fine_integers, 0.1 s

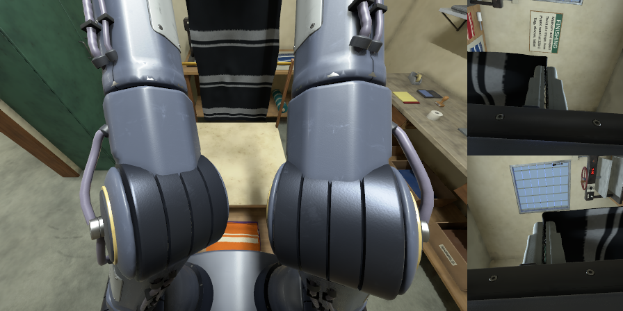R 585 -90 1631, 100 7 0, 0 0 -100, 2. L 584 103 1630, 100 -7 0, 0 0 100, 2. Base. Head 0 50. Camera 49 0 1600, 64 0 -77, 0 -100 0
58457,-9048,163068,-12420,11546,-11581,187,58435,10290,163001,12389,11598,11605,189,0,0,0,3,8716

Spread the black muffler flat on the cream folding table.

59996,-9145,161895,-12427,11550,-11579,0,59974,10292,161828,12393,11604,11601,0,5,-9,-1,16,8714
